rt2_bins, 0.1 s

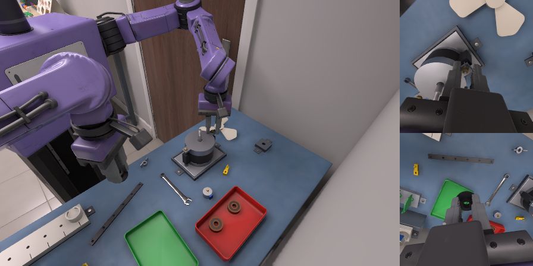R 384 -120 187, -1 0 -100, -22 98 1, 20. L 485 187 99, 0 0 -100, 93 37 0, 20. Base. Camera 646 -289 544, -29 67 -68, 91 41 1

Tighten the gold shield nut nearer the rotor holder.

0 128 128 128 128 128 128 255 128 128 129 128 128 144 201 128 128 128
